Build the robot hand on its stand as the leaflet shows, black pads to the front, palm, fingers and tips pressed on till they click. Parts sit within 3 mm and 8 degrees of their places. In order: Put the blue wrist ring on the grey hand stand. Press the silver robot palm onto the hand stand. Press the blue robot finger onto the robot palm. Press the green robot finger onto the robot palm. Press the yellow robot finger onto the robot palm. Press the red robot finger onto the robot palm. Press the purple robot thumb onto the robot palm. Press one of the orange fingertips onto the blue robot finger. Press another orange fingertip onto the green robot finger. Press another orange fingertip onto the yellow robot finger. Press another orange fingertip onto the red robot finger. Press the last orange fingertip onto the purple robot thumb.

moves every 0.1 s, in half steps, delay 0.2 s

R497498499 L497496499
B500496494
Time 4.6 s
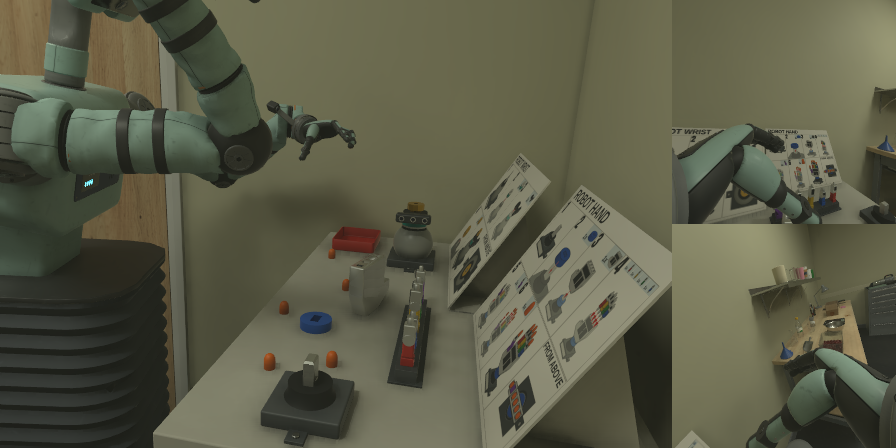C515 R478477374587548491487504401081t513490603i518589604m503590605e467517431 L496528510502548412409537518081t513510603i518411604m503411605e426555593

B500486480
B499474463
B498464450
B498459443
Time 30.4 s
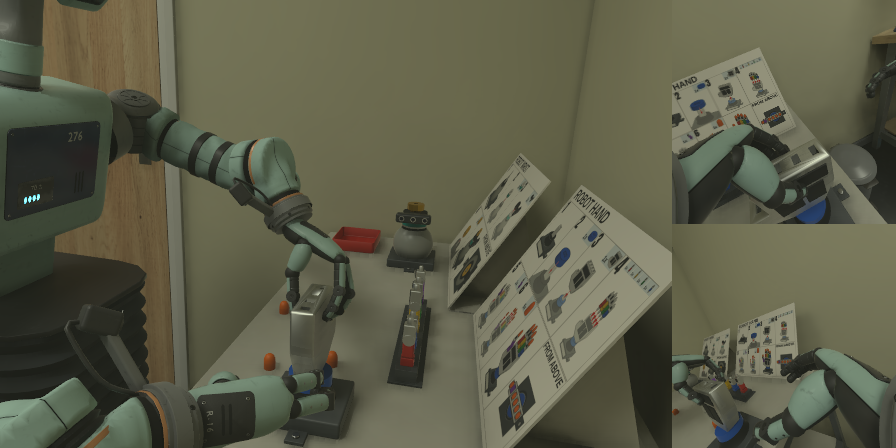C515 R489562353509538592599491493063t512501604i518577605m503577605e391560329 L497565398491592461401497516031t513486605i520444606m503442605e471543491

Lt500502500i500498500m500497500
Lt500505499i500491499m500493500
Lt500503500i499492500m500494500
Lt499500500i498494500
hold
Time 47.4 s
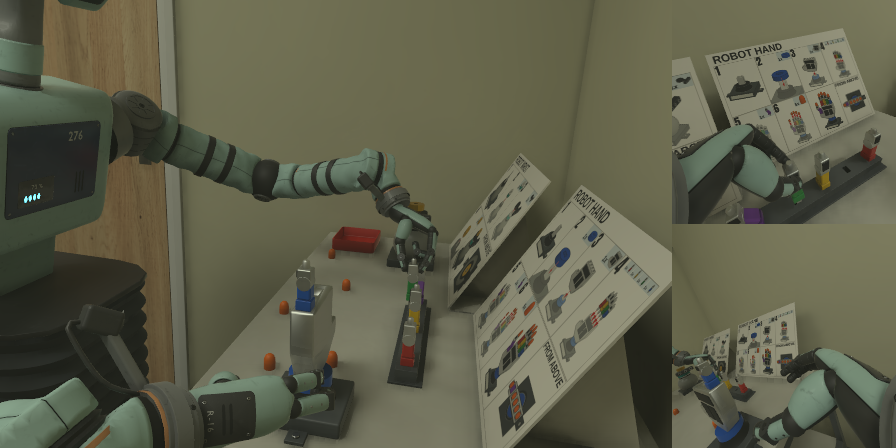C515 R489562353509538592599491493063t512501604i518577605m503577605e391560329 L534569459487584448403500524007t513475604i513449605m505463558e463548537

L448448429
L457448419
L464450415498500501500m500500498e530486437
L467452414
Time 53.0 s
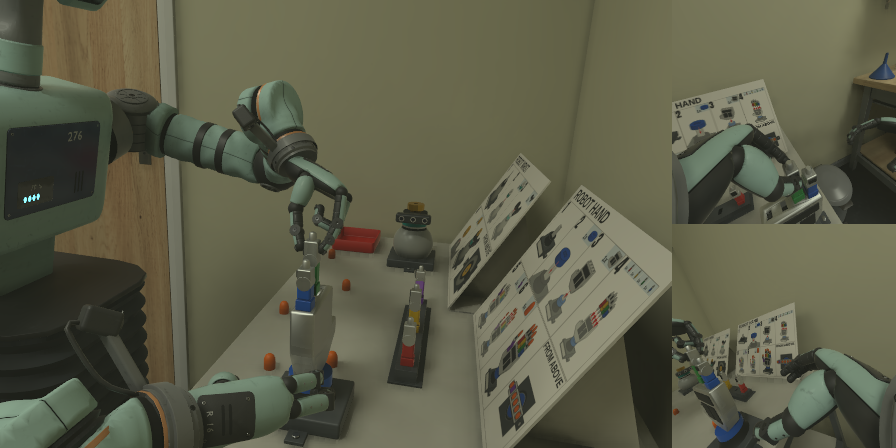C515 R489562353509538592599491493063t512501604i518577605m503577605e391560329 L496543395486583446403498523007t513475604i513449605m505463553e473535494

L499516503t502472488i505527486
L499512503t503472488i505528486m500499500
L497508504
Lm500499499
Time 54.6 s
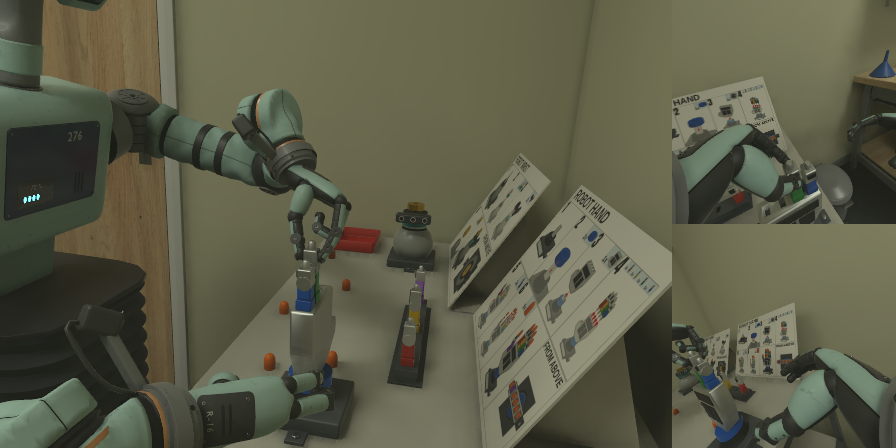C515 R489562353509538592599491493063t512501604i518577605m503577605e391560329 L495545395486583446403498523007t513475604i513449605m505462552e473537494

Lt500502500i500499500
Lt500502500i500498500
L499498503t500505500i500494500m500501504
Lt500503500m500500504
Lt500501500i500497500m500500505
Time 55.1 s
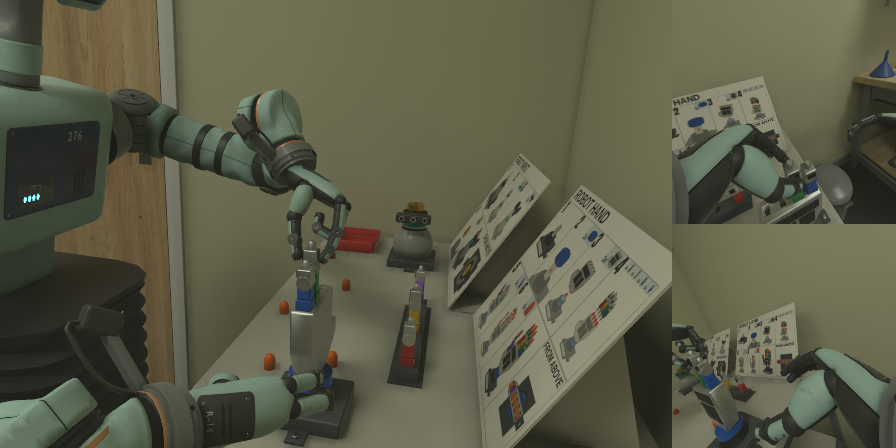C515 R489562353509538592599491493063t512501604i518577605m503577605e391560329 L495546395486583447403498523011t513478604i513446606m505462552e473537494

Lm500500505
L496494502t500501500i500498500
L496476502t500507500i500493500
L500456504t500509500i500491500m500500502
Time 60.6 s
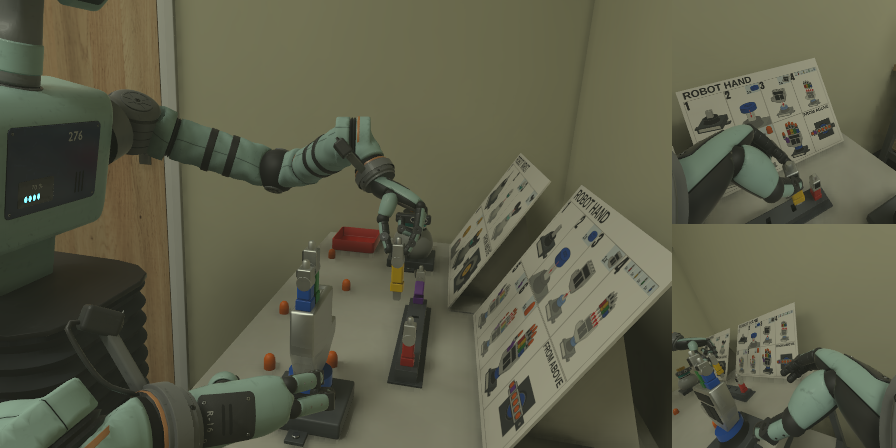C515 R489562353509538592599491493063t512501604i518577605m503577605e391560329 L522549427488584447402500521007t512476604i514450606m506463554e472539518

L445446427
L442454426
L441464428
L448480447
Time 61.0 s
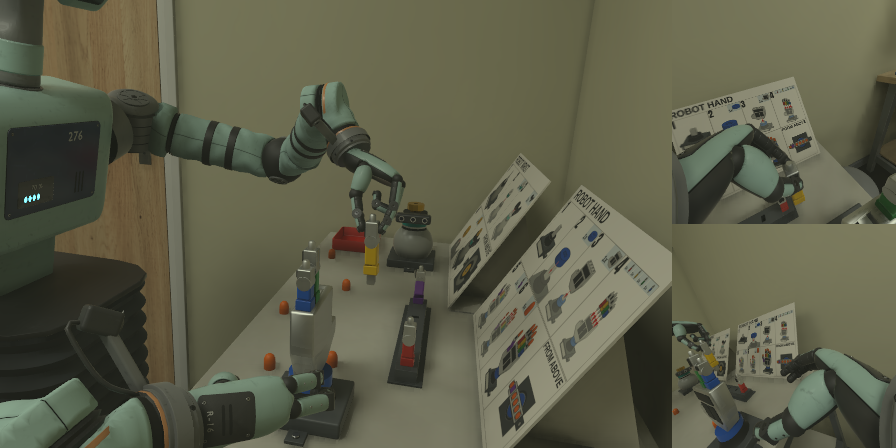C515 R489562353509538592599491493063t512501604i518577605m503577605e391560329 L512539412488584447402500521008t513476605i514450606m506462553e475532505

L453494467
L454506487
L457514498
L473510504
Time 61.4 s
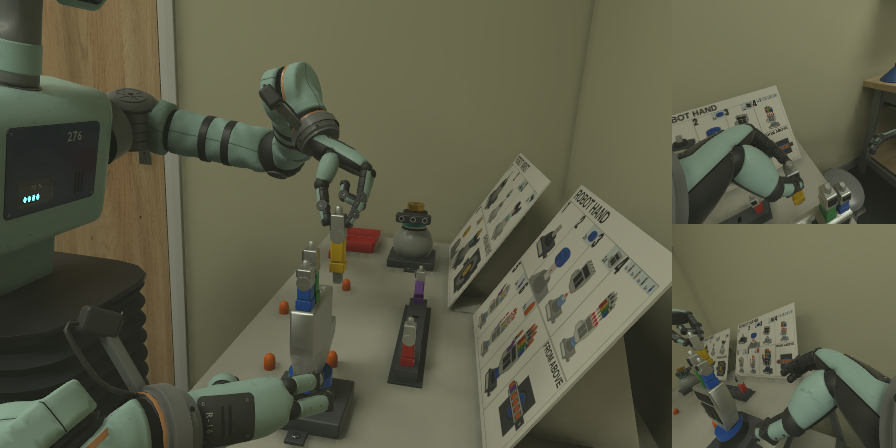C515 R489562353509537592599491493063t512501604i518577605m503577605e391560329 L501537401488584447402500522008t513476605i514450606m506462553e475530498

hold
hold
hold
hold
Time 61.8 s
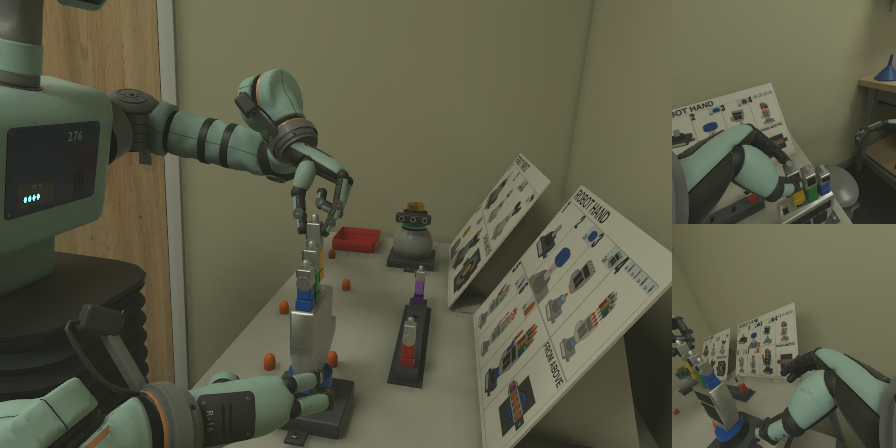C515 R489562353509538592599491493063t512501604i518577605m503577605e391560329 L496539401488584447402500522008t513476605i514450606m506462553e475532498

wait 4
L497496504
hold
hold
L501498502501498502500
L504500503503496505500
L502504504502496504500
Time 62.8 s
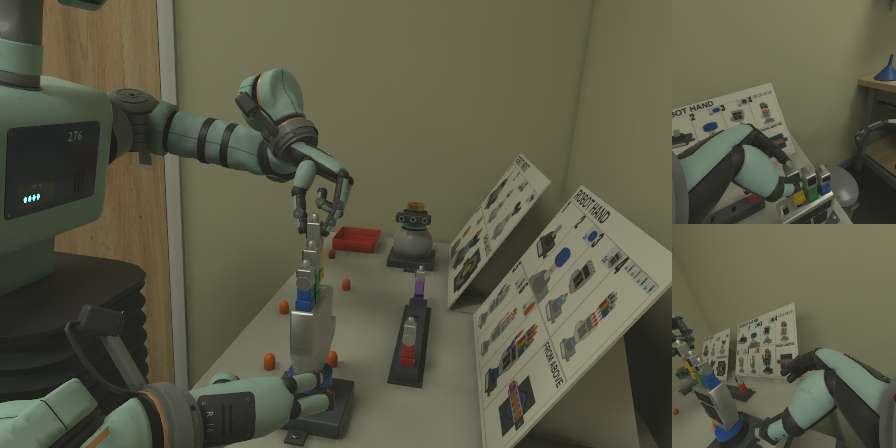C515 R489562353509538592599491493063t512501604i518577605m503577605e391560329 L497539401488584447402499521008t513476605i514450606m506462553e475531498

L497506504
L497504504
hold
hold
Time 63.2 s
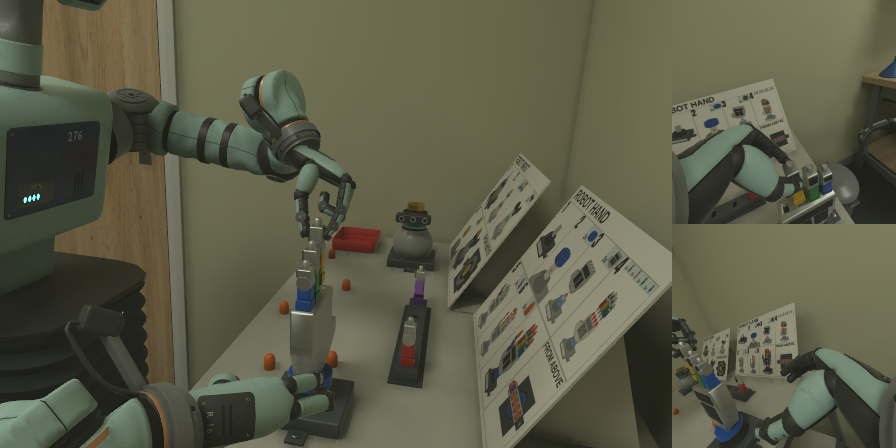C515 R489562353509538592599491493063t512501604i518577605m503577605e391560329 L497541401487584448402497519008t513476605i514450606m506462553e475532498

hold
hold
L498506501t502482494i502517493
L498516501t504473489i505526487m500500501
L499518503t504470487i506529485
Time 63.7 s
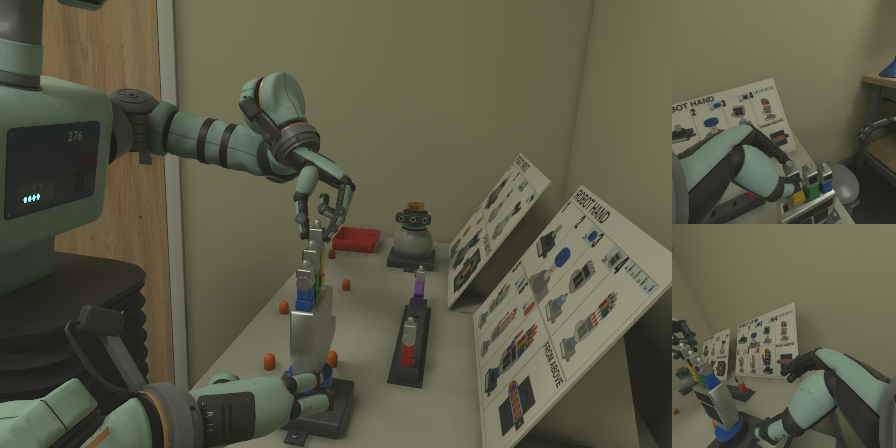C515 R489562353509538592599491493063t512501604i518577605m503577605e391560329 L497542401487584448402497519007t513476605i513450606m506462553e475532498

L497514504m500500499
L496508502m500500499
hold
L499504503
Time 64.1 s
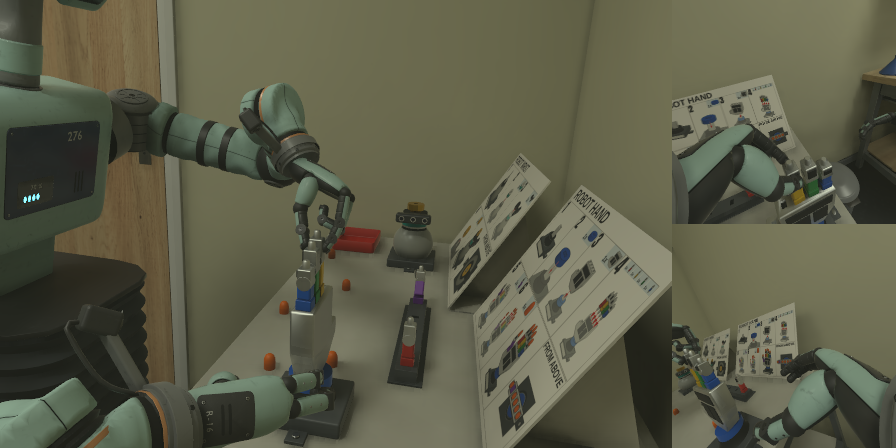C515 R489562353509538592599491493063t512501604i518577605m503577605e391560329 L497544401487584447402498519006t514475604i513451606m506462553e474534498

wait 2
L499498503
L499492503
L499492503
hold
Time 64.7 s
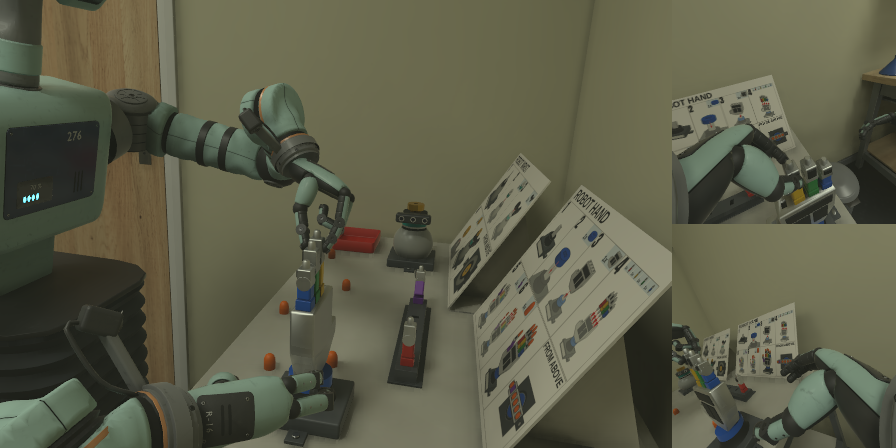C515 R489562353509538592599491493063t512501604i518577605m503577605e391560329 L497544401487584448402497519006t514475604i513451606m506462553e474534498

hold
L497496504t501484495i503516494
L497498504t501500500i500501500
Lt500501500i500499500
L499498503t500502500i499499500
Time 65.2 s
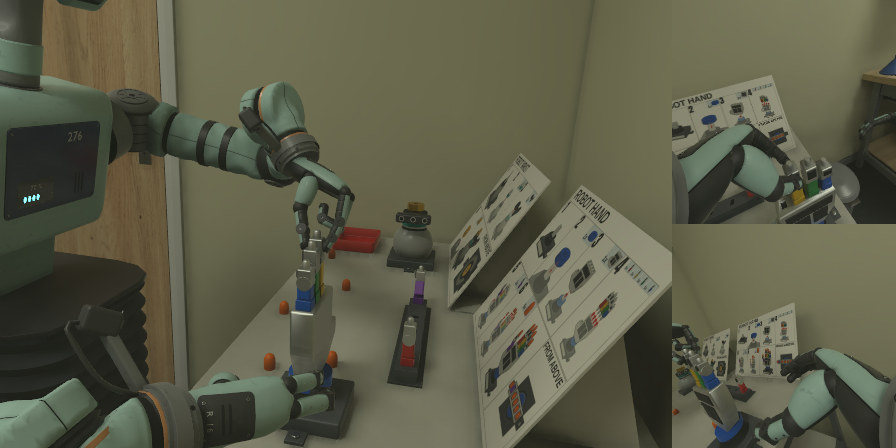C515 R489562353509538592599491493063t512501604i518577605m503577605e391560329 L497544401487584448402497519007t514476605i514450606m506462553e474534498

Li500499499
Lt500502499i500498499
Lt499505499i499492499m500501503
Li499493500m500502504
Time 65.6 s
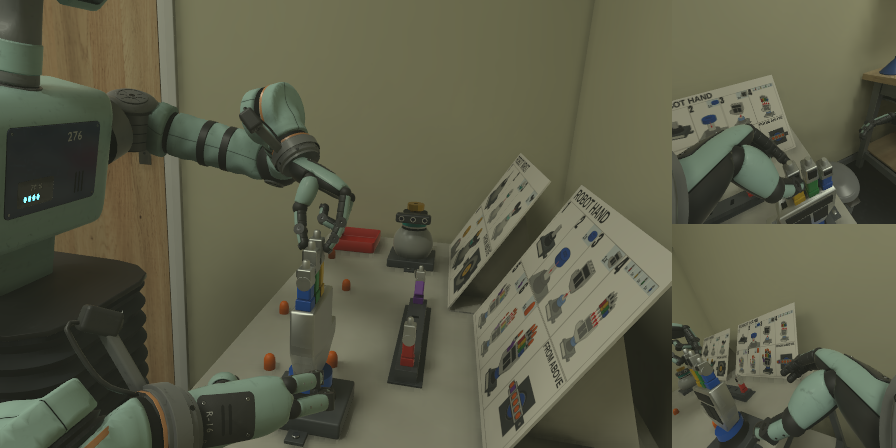C515 R489562353509538592599491493063t512501604i518577605m503577605e391560329 L497544401487584448402497519011t514479605i513448606m506462553e474534498

Lt499501500m500500505
Lt499498500i500499500m500500505
L496492502t500501501i501496500m500500503
L497474504t500507501i500492500
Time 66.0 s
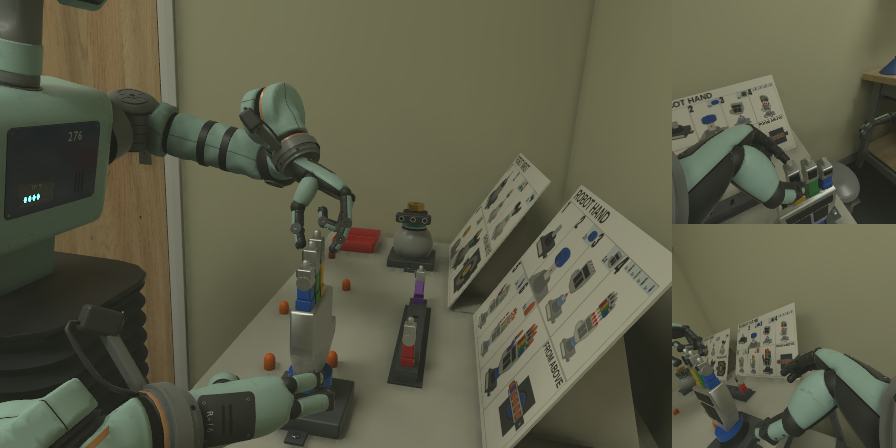C515 R489562353509538592599491493063t512501604i518577605m503577605e391560329 L497544401487584448402497519016t513481604i512441605m506463558e474534498

L501456506m500500502
L509454523t500505500m500500503
L520466541499504498500i500498500
L534504557496504497500
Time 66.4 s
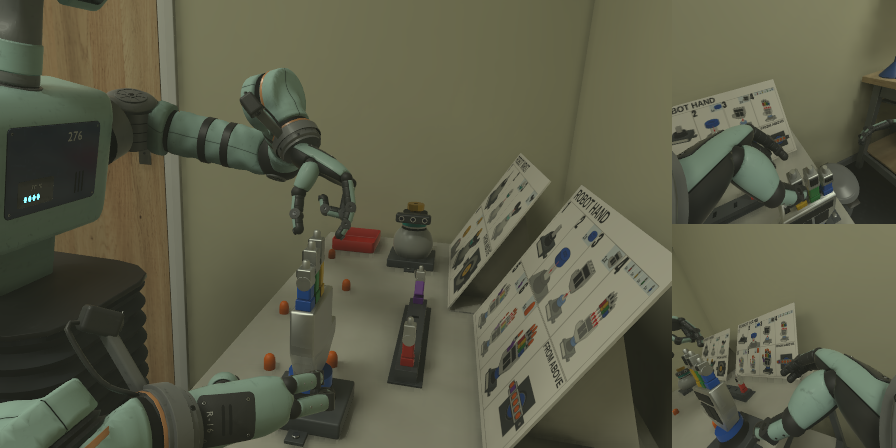C515 R489562353509537592599491493063t512501604i518577605m503577605e391560329 L498537403487584448402497519026t513487605i512434605m506464561e475530499

L547544562
L554568556
L555574549499500498500
L557576544
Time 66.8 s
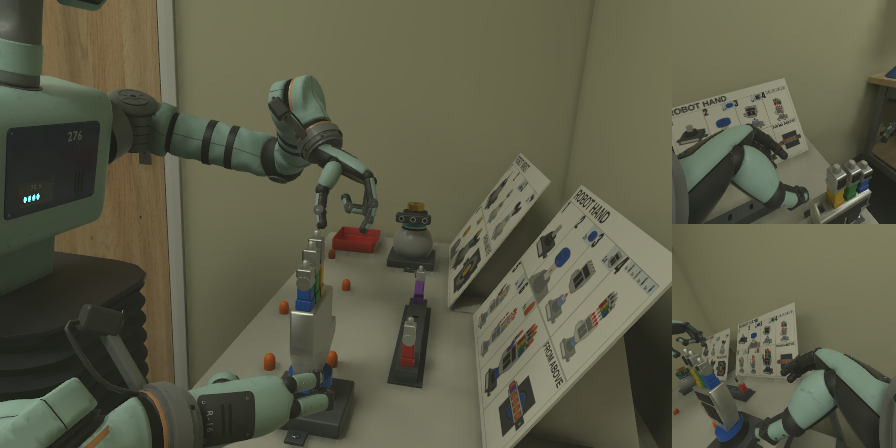C515 R489562353509538592599491493063t512501604i518577605m503577605e391560329 L509547416487584447402499521027t513488605i513433605m506464562e474537511

L558578539
L560578533
L561574526501500497500
L556560515
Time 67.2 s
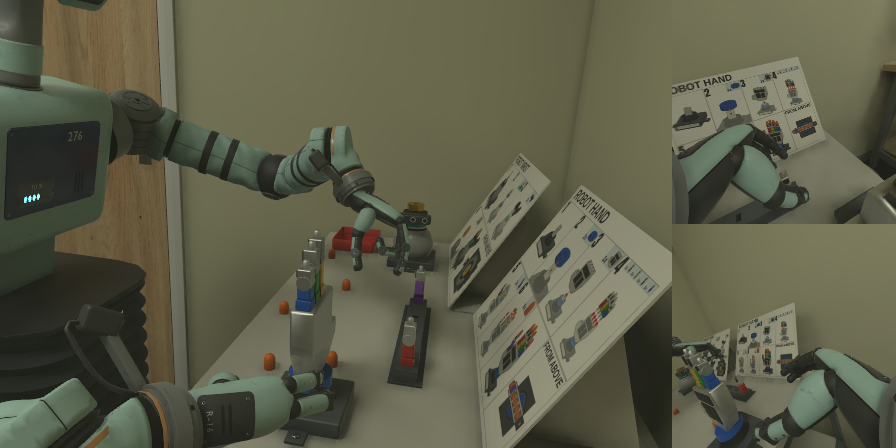C515 R489562353509538592599491493063t512501604i518577605m503577605e391560329 L523564424488584447402499522027t513488605i513433605m506464562e470546516

L546546509
L524524504
hold
L498496501
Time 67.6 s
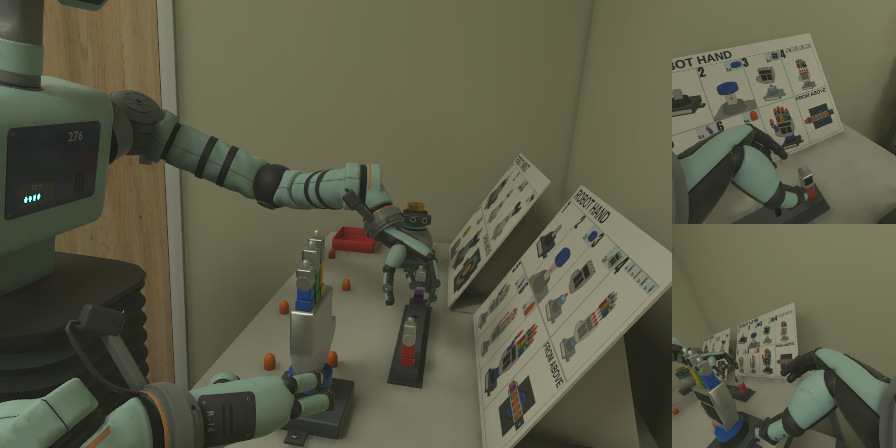C515 R489562353509538592599491493063t512501604i518577605m503577605e391560329 L531573425488584447402500522027t513488605i513433605m506464562e469549513

hold
hold
L496512491t500497500i500503500
L495526480500502500500t500494500i500505500
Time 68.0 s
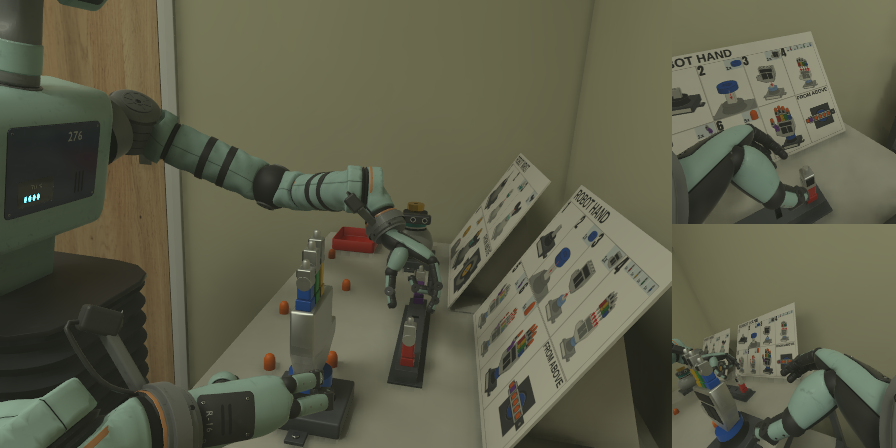C515 R489562353509538592599491493063t512501604i518577605m503577605e391560329 L531574425488584447402500521027t513488605i513433605m506464562e469549513

L494528478i500505500
L494522483t500495500i500505500
L493512490t500495500i500506500
Lt500496500i500506500
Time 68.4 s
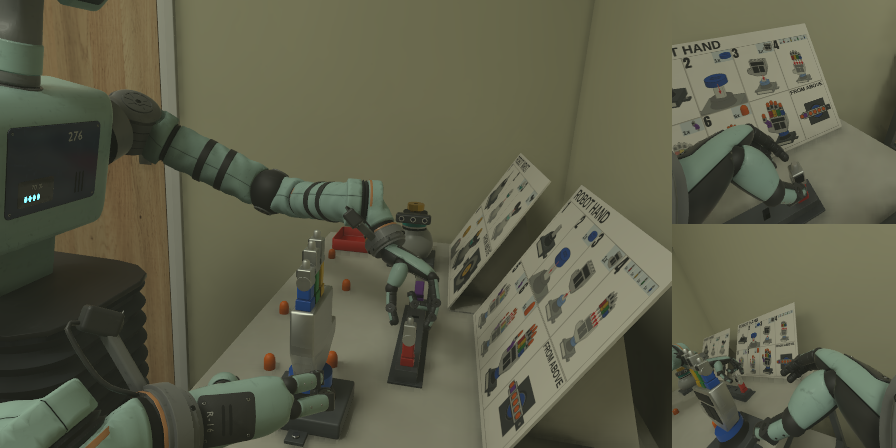C515 R489562353509538592599491493063t512501604i518577605m503577605e391560329 L530579420488584447403500522019t513483605i513438606m506464562e468551509

Lt500495500i500506500
L499496503t500495500i500506500
Lt500495500i500506500
Lt500495500i501506500
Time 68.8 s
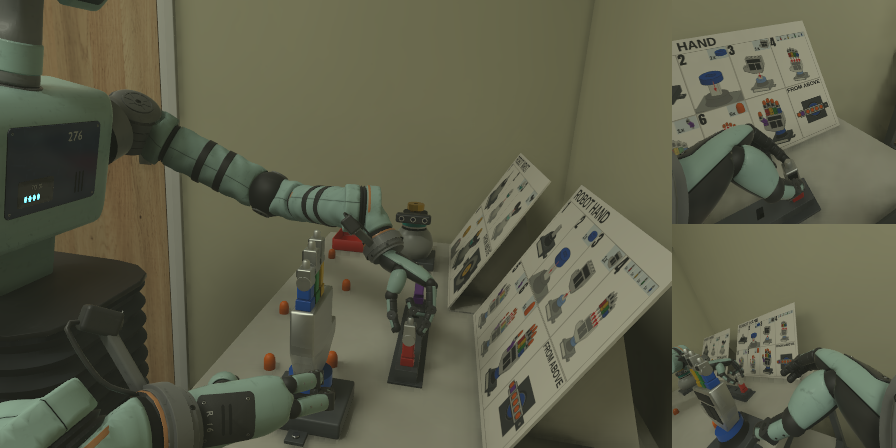C515 R489562353509538592599491493063t512501604i518577605m503577605e391560329 L530580420488584447403500522010t513477605i513445606m506464562e468552508

Lt500498499i501503499
Lt500494498i501506498m500500499
L497494504t500490497i501510497m500500497
L497474504t501490497i501509497
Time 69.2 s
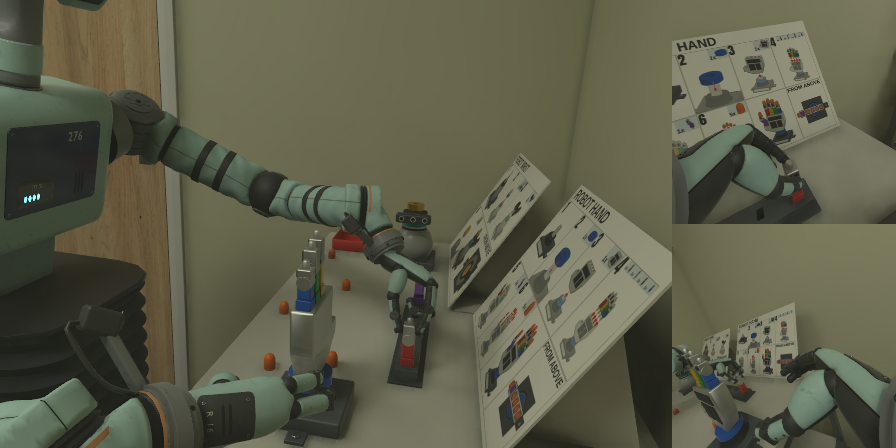C515 R489562353509538592599491493063t512501604i518577605m503577605e391560329 L530580420488584447403500522007t513476605i513448606m506464562e468552508

L496452502i501510497m500500497
L489440496m500500497
L479434492
L462424485
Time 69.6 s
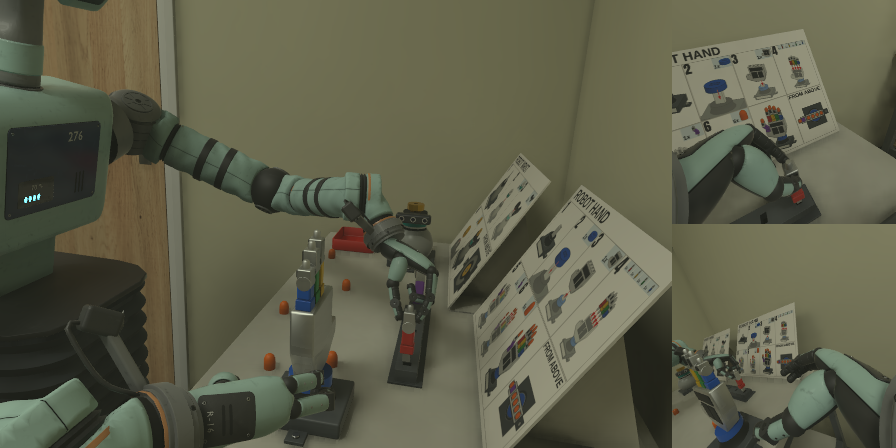C515 R489562353509538592599491493063t512501604i518577605m503577605e391560329 L529572419488584447402500522006t513475604i513449605m506464559e470548509

L449414478m500500497
L443412474
L440412471
L436414469m500500498
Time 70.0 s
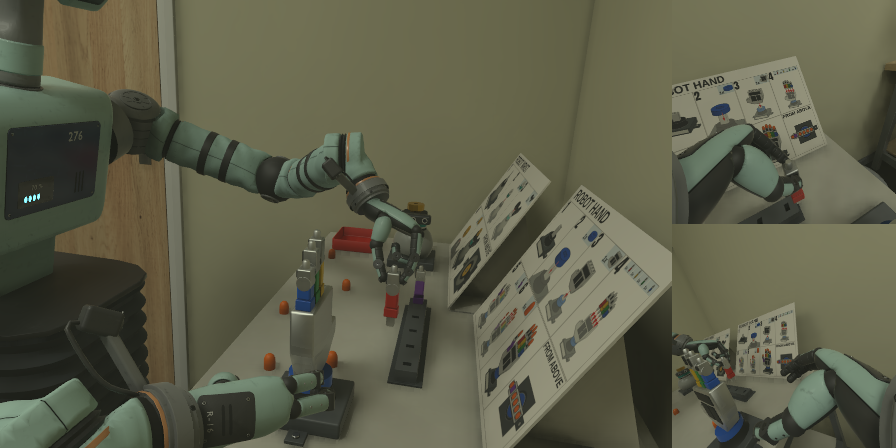C515 R489562353509537592599491493063t512501604i518577605m503577605e391560329 L518552414488584447402500522006t513475604i513449606m506463555e472542508

L435422471
L440448478
L447474486m500499499
L450496493
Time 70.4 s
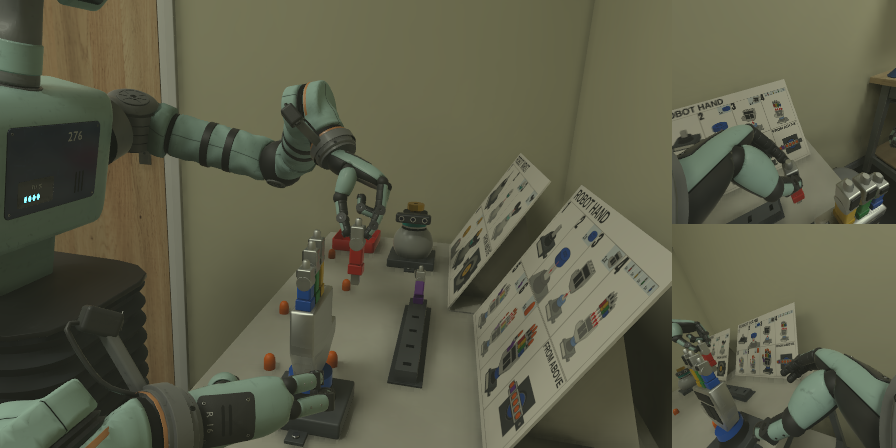C515 R489562353509537592599491493063t512501604i518577605m503577605e391560329 L506540408488584447402500522006t513475604i513449606m506463554e475534504

L455510499
L472508502
hold
L499498503501500502500
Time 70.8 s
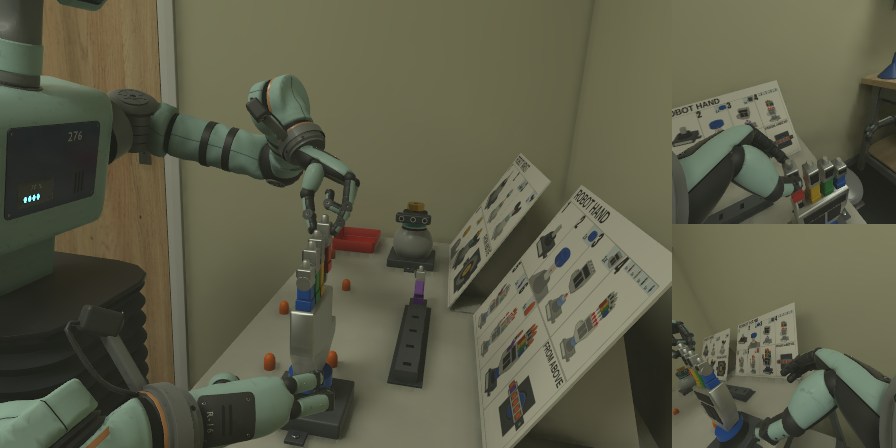C515 R489562353509538592599491493063t512501604i518577605m503577605e391560329 L498541407488584447402500522007t513475604i513449606m506462553e474535504

L499498503
hold
hold
hold
L498498501499498498500
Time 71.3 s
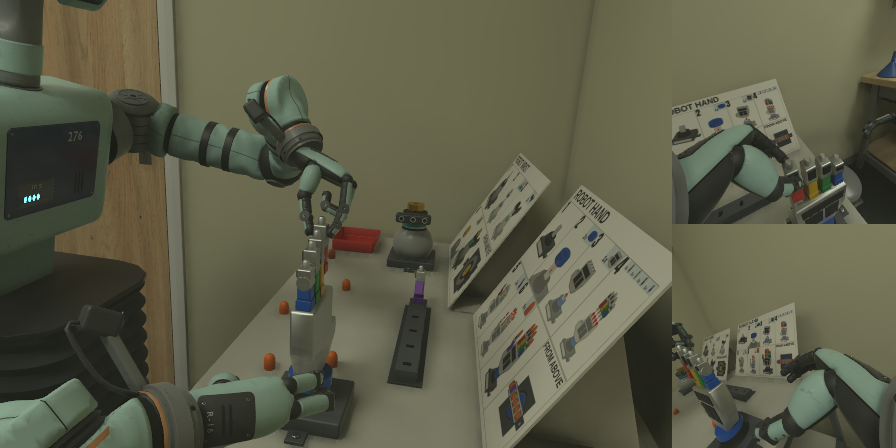C515 R489562353509538592599491493063t512501604i518577605m503577605e391560329 L498541407488584447402499522007t513475604i513449606m506462553e474535503

L498502501498496496500
L498506501
L497506504
L497504504
hold
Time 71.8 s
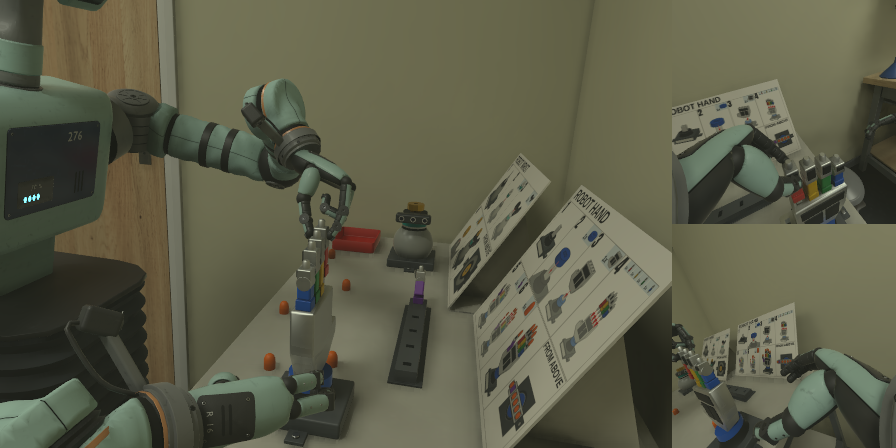C515 R489562353509538592599491493063t512501604i518577605m503577605e391560329 L498542406490584447402501520007t513475604i513449606m506462553e474536504

hold
hold
hold
L499506503500498500500t503484495i503516494m500500501
L499516503t504474490i505525488
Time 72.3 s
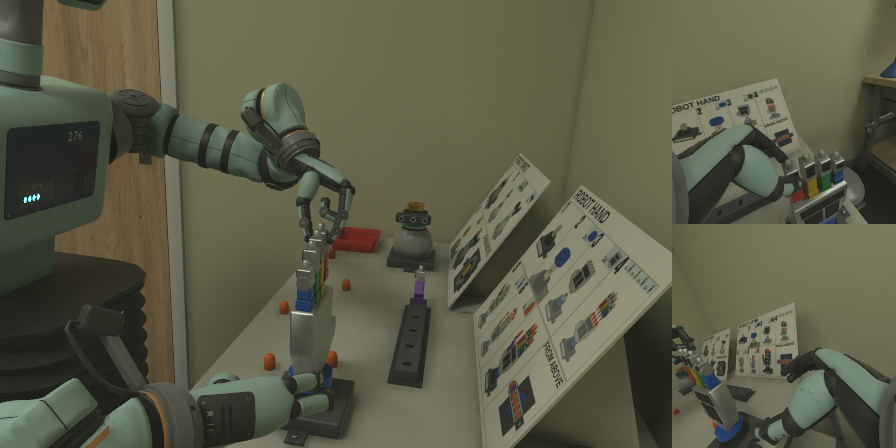C515 R489562353509538592599491493063t512501604i518577605m503577605e391560329 L498543406490584447402501520007t513475604i513449606m506462553e474537504

L499518503t504471488i506528486
L499514503m500500499
hold
Lt503472487
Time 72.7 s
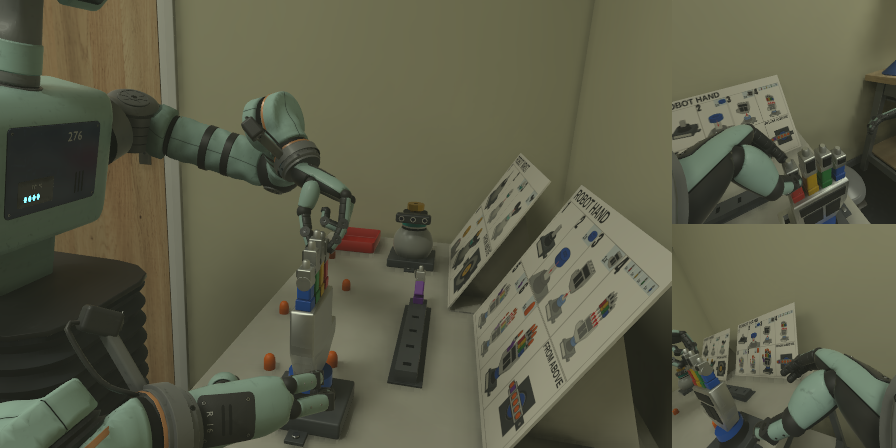C515 R489562353509538592599491493063t512501604i518577605m503577605e391560329 L498546407490584446402501519005t514474604i513449605m506462554e473539504

hold
hold
L498498501
L498492501
L498492501
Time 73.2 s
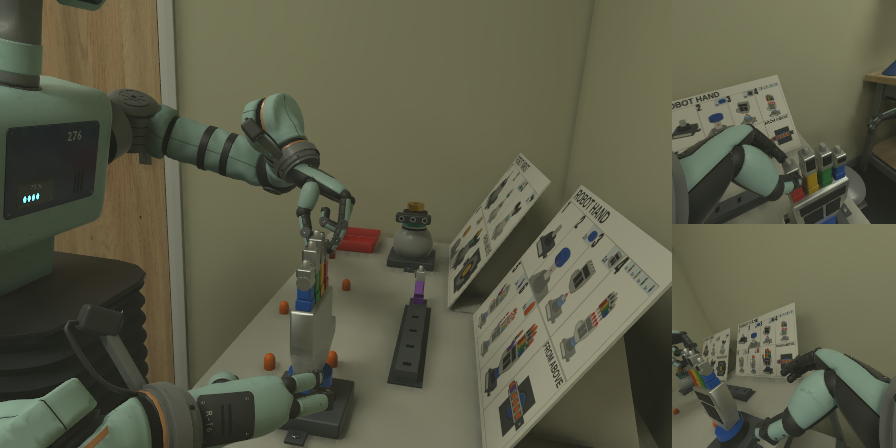C515 R489562353509538592599491493063t512501604i518577605m503577605e391560329 L498546407490584447402501520005t514474604i513449605m506462553e473539504

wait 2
L497496504t502485495i503515494
Lt501500500i500501500
L499498503t500501500i500499500
Lt500501500i500499500
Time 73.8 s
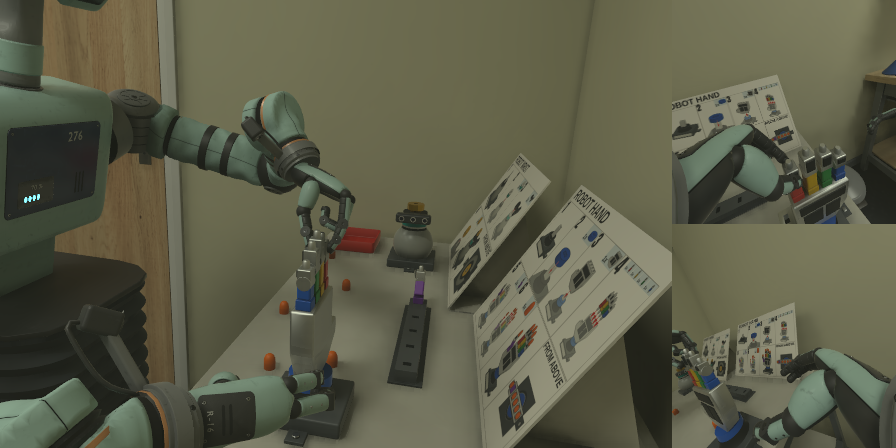C515 R489562353509538592599491493063t512501604i518577605m503577605e391560329 L498546407490584447402501519007t513475604i513449606m506462553e473538504

Lt500501500i500498500
Lt500502500i500498500
Lt500505500i500495500m500501504
Lt500504500m500501506
Lt500502500m499501506
